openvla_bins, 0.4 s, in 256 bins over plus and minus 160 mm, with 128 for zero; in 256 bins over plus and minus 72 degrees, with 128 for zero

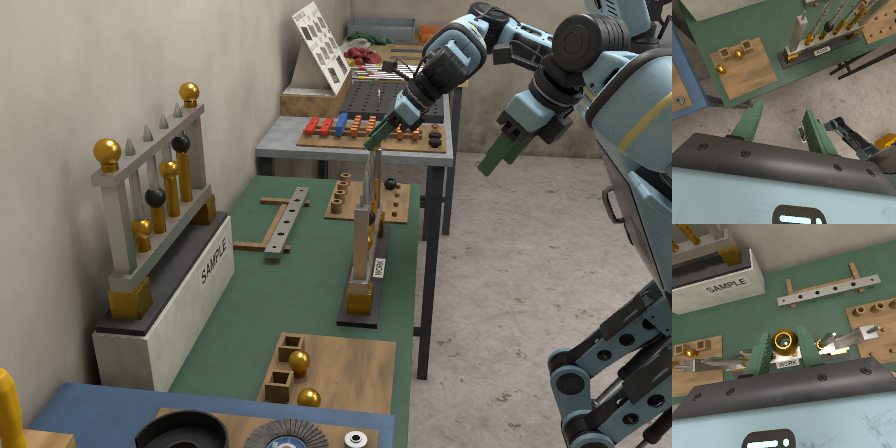R 75 -176 1342, -68 61 41, 14 -44 89, 35. L 239 -93 933, -37 63 69, 68 -32 66, 56. Base. Camera 718, 0 -90 -44

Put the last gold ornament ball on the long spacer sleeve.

128 158 142 128 128 128 0 128 128 128 128 128 128 130 128 128 128
